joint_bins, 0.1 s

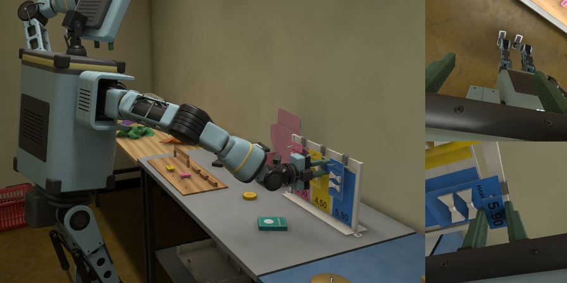R joints 90 84 -121 70 -76 -40 92, 489 -754 227, 95 -31 3, -3 0 100, 25. L joints 2 137 50 109 -33 101 -130, 270 247 557, 0 0 -100, 0 -100 0, 110. Torso joints 509. Base. Camera -748 -1607 747, 63 72 -28, 75 -66 0

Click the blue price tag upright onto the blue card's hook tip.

128 128 128 128 128 128 128 0 128 128 128 128 128 128 128 255 128 128 128 128
